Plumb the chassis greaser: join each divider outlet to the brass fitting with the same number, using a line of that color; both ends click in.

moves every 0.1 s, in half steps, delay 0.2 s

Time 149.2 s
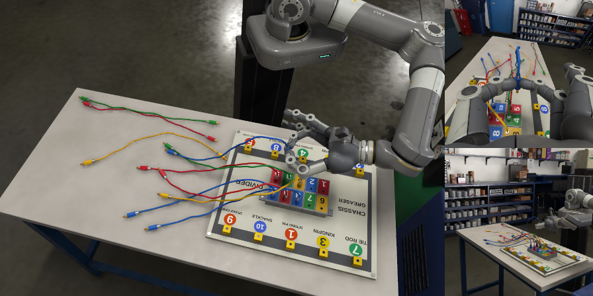C557 R549684368408528526525492597004t500484658i530595676m500511661r470595676e641657444

R542560474
R520570478
R507572485
R501564494
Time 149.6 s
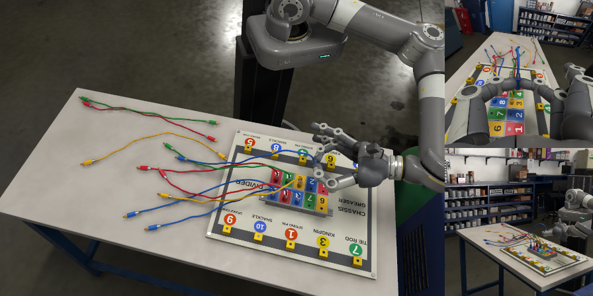C557 R560696362408528527525491596004t500484658i530595676m500511661r470595676e638662440

R500554498
R500546500e493516493
R500530500e497500494
R500518500e500494496
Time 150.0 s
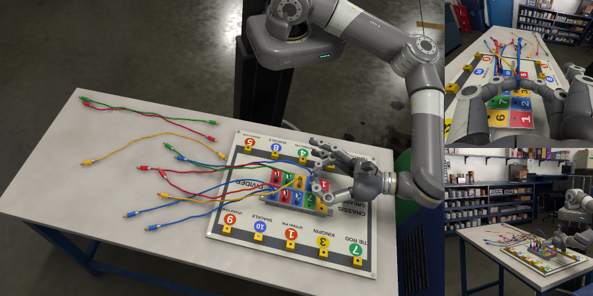C557 R560708361408529527526491596004t500484658i530595676m500511661r470595676e636668438

R500508500e500496496
Re500498498
hold
R500500500
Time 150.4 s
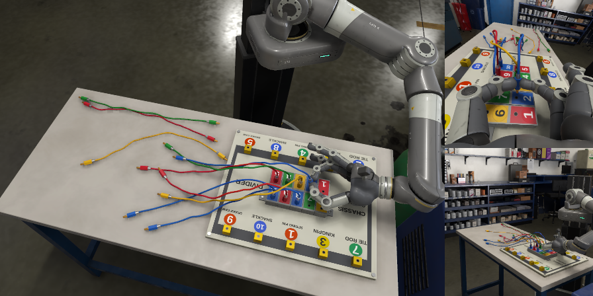C557 R560712361408529527525491596004t500484658i530595676m500511661r470595676e636667437

hold
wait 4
R500508500
R500518500
R502518500e498502496
